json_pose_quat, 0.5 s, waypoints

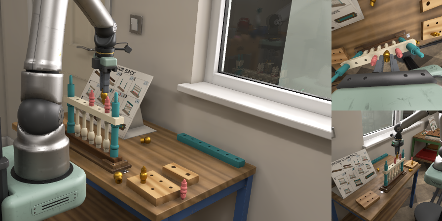R 406 218 272, 0 0 -100, -24 -97 0, 17. Base. Camera -441 -921 657, 68 66 -31, 71 -70 7
{"arm": {"position": [0.406, 0.218, 0.272], "rotation": [0.002, 0.993, -0.121, 0.002], "gripper": 0.017}, "base": [0.000, 0.000, 0.000]}

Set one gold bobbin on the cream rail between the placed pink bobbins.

{"arm": {"position": [0.390, 0.227, 0.261], "rotation": [-0.001, 0.992, -0.127, 0.002], "gripper": 0.000}}
